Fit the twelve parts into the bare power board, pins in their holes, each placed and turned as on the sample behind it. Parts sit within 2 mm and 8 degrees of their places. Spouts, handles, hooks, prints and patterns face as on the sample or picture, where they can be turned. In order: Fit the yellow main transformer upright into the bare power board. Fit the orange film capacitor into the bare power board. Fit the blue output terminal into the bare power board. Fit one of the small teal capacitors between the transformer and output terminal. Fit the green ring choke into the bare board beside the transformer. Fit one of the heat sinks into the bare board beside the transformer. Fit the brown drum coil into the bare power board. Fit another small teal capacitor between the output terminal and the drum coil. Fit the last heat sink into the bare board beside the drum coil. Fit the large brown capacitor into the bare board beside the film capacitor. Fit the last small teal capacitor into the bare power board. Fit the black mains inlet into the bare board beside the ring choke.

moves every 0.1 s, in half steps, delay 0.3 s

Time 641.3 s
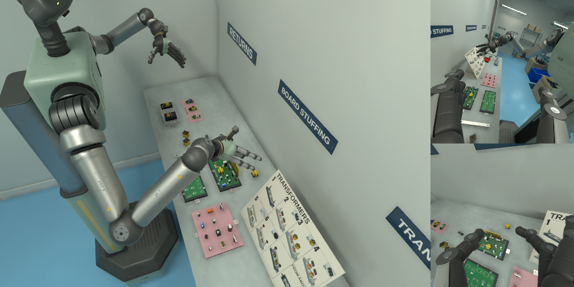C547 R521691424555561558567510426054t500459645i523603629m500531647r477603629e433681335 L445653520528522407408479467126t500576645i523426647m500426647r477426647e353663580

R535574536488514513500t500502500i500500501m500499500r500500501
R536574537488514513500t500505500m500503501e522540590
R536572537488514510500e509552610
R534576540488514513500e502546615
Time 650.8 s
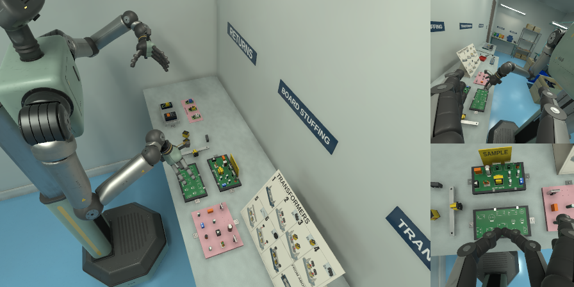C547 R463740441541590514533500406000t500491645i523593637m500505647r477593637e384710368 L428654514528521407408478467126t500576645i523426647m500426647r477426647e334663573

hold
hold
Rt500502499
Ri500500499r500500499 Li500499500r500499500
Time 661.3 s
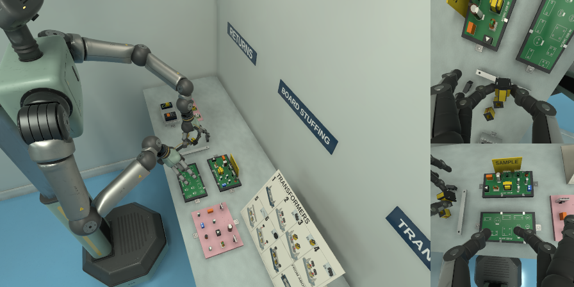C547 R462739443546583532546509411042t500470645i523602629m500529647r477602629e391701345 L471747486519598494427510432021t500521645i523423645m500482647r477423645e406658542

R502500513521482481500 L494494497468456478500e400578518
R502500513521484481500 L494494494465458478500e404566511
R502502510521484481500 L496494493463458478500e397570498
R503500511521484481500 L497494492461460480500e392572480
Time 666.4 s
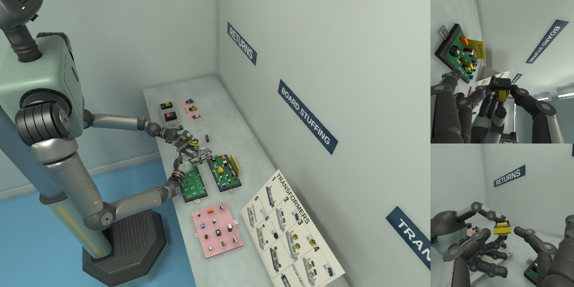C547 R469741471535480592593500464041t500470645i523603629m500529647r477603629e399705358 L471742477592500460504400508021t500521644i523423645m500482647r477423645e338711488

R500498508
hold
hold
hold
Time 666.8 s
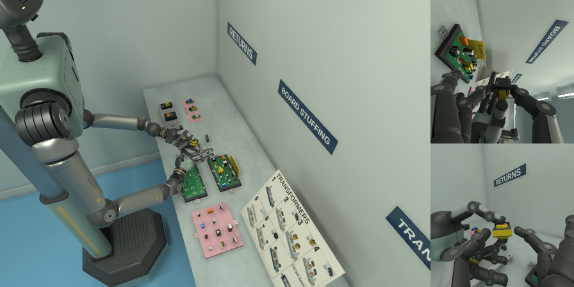C547 R470741474535480592593499464041t500470645i523603629m500529647r477603629e400705360 L471742477592500460504400508021t500521644i523423645m500482647r477423645e338711488

hold
Rt500502500m500498500
Rt500506500m500494500
hold
Rt500506500m500494500
Rt500506500m500494500
Rt500502499m500497499
Rt500504498i500498502m500492497r500498502
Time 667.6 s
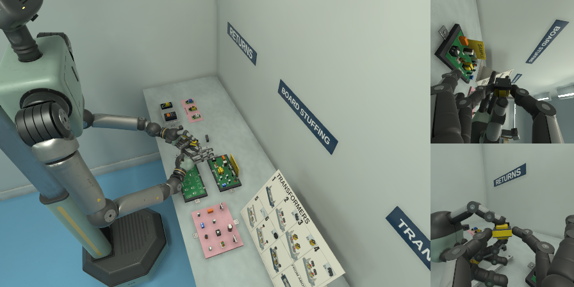C547 R470741474535480592593499464031t500475645i523603629m500524647r477603629e400705360 L471742477592500460504400508021t500521644i523423645m500482647r477423645e338711488

Rt500507497i500496504m500487495r500496504
Rt500509497i500494505m500486495r500494505
Ri500494505r500494505
Ri500494505m500487496r500494505
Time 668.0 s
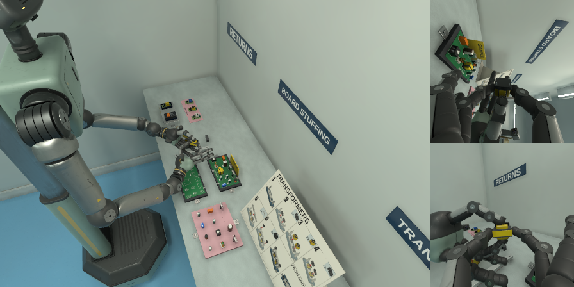C547 R470741474535480592593499464029t500476645i523601630m500522647r477601630e400705360 L471742477592500460504400508021t500521644i523423645m500482647r477423645e338711488

Ri500494505r500494505
Ri500493505r500493505
Ri500493505r500493505
hold
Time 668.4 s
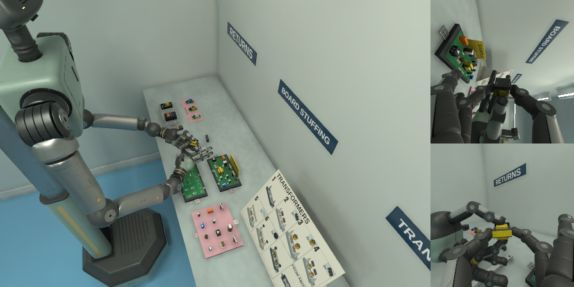C547 R470741474535480592593499464028t500476645i523595635m500522646r477595635e400705360 L471742477592500460504400508021t500521644i523423645m500482647r477423645e337711488

Ri500495503r500495503
R496500499i500498501r500498501
hold
Ri500498501r500498501
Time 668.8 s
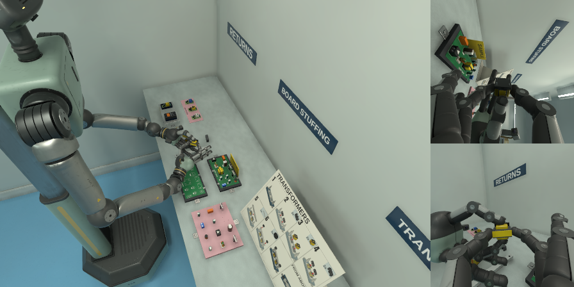C547 R470741474535480592593499464028t500476645i523586641m500522646r477586641e400705360 L471742477592500460504400508021t500521644i523423645m500482647r477423645e337711488

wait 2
Ri500497501r500497501 Lt500496499m500507498
Lt500501500m500501500
Ri500497501r500497501 Lm500499500
Ri500496502r500496502 Lt500501500
Lt500501500
Lt500502500i500498499m500499500r500498499
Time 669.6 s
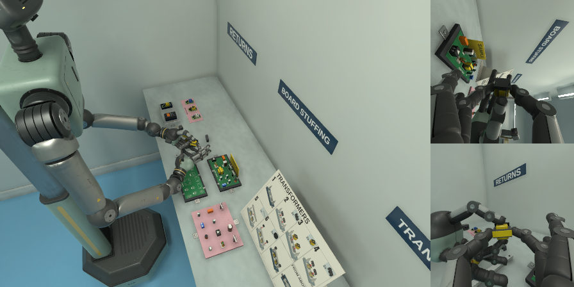C547 R470741474535480592593499464028t500476645i523582643m500522646r477582643e400705360 L471742477592500460504400508023t500521645i523423645m500481647r477423645e337711488

Lt500505500i500497499m500495499r500497499
Lt500508500i500488494m500491499r500488494
Lt500506500i500486492m500493499r500486492
Li500486492m500496500r500486492
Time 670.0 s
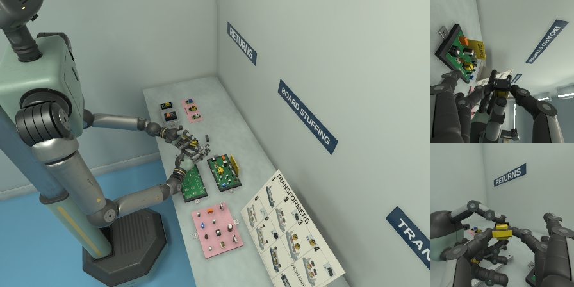C547 R470741473535480592593499464028t500476645i523578645m500522646r477578645e400705360 L471742477592500460504400508028t500523645i523421644m500478647r477421644e338711488

Li500488492m500499500r500488492
Li500490493r500490493
Li500493494m500501500r500493494
hold
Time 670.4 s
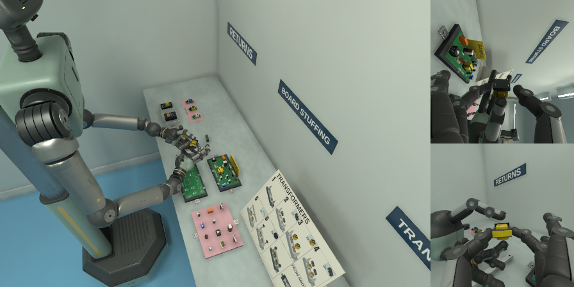C547 R470741473535480592593499464028t500476645i523578645m500522646r477578645e400705360 L471742477592500460504400508040t500529645i523405635m500472646r477405635e338711488

hold
L492498503i500496496r500496496e500500494
L482498508i500496496r500496496e494500489
L468498514e484498488
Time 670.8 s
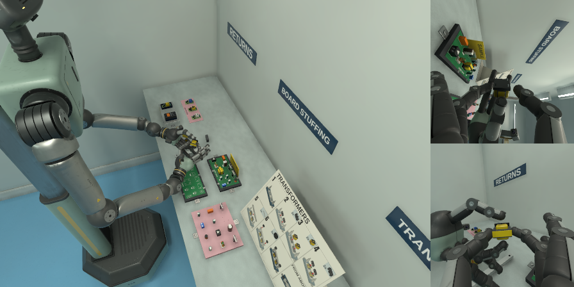C547 R470741473535480592593499464028t500476645i523578645m500522646r477578645e400705360 L471742477592500460504400508040t500529645i523401632m500472646r477401632e338711488

L455498518e473498494
L441498524e458496501
L427498530
L419498533
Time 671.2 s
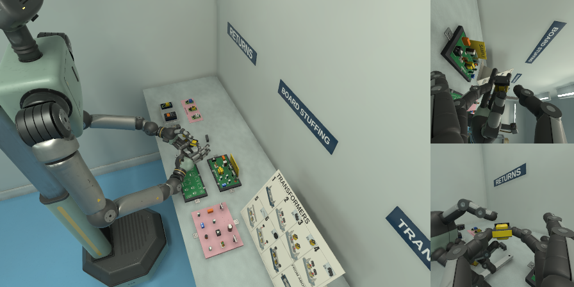C547 R470741473535480592593499464028t500476645i523578645m500522646r477578645e400705360 L465742479592500460504400507039t500529645i523401632m500472646r477401632e334710485

L422498533501502499500
L448492525504502498500
L478484518510504496500
R500498497497502503500 L485466527521508490500
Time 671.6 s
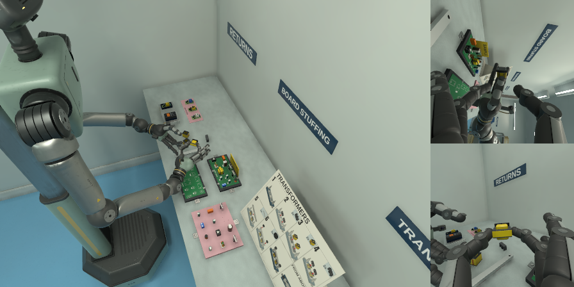C547 R470741473535480592593499464028t500476645i523578645m500522646r477578645e400705360 L448741486592501460504400507039t500529645i523401632m500472646r477401632e321709487

R498500493493502507500 L481448543535512484500
R493500485485504513500 L473436552545514479500
R489500476475506523500 L468428557547516476500
R489500471471508530500 L468426557547518473500
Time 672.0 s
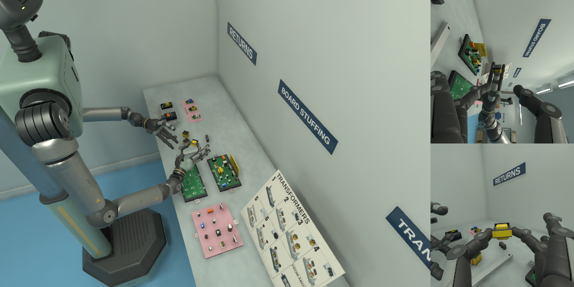C547 R470741473536482592593500463028t500476645i523578645m500522646r477578645e400705360 L444736491590501456499400495039t500529645i523401632m500472646r477401632e318708491

R491502466468510533500e487476441 L470424557547518473500
R491504466467512535500 L472426562547518470500
R491504469467514535500 L472428559545518471500
R491504469467514535500 L470426557543518469500
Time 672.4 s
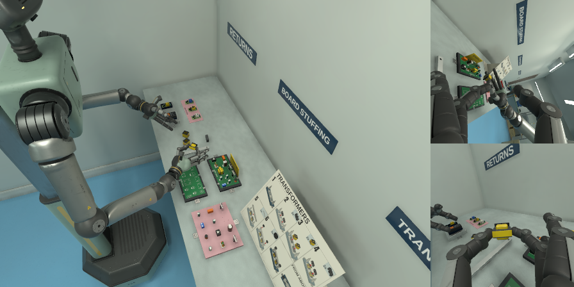C547 R468743467542511590589512457028t500476645i523578645m500522646r477578645e395701346 L437719505584504445476413458039t500529645i523401632m500472646r477401632e311705511

R491502469465516533500 L469424559544518468500
R491504469465518533500 L469426559543520466500e493450595
R491506469465520533500 L469426559542520465500
R492506470465520531500 L470426560540520464500
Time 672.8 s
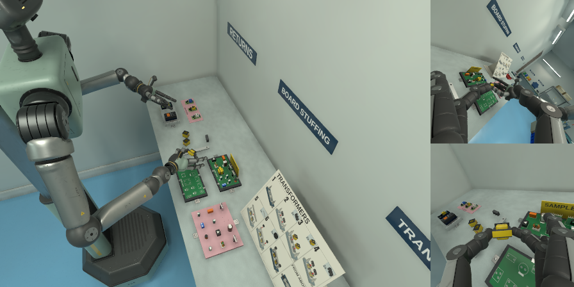C547 R467744461544540580581521445028t500476645i523578645m500522646r477578645e394698340 L432705517577506437455435439039t500529645i523401632m500472646r477401632e310700525

R492506470467522529500 L473428557537520464500
R492506470467522529500 L474432553533518465500
R492508470465524528500e505536573 L476438546527516468500e499436562
R492508470465524525500e473556615 L482458527518512478500e497450544
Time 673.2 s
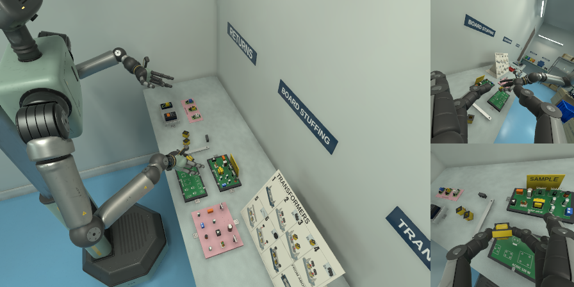C547 R465746454542568560566522428028t500476645i523578645m500522646r477578645e397697340 L425689530569508428433472432039t500529645i523401632m500472646r477401632e309688544

R489508473467522523500e456560654 L489478514511506488500
R491508475469520521500e444548678 L494490506506502494500
R492510479472520518500e437528674
R488512483476516516500e446510636
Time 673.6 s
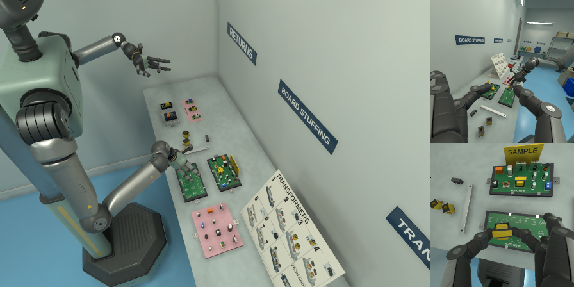C547 R464748447535588533549513414028t500476645i523578645m500522646r477578645e397704354 L421678538563509423423498437039t500529645i523401632m500472646r477401632e308676557

R488508489483510512500e471502574
R494504492490506507500
hold
hold
